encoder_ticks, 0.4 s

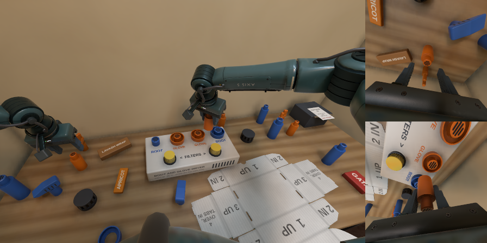R joints 99 29 -108 89 -103 82 -75, 554 -179 152, 26 -26 -93, 69 73 -1, 36. L joints 106 57 -125 98 -96 57 -134, 518 329 107, 26 2 -97, -6 100 0, 59. Torso joints 364. Base. Head -8 41. Camera 113 -12 540, 75 -11 -66, -14 -99 0
3170,2377,815,3060,877,2977,1197,36,3254,2691,629,3161,961,2695,526,59,364,0,0,2048,1956,2514

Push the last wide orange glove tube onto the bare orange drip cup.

3146,2304,821,3014,874,2976,1216,30,3254,2691,629,3162,961,2695,526,59,364,0,0,2048,1956,2513
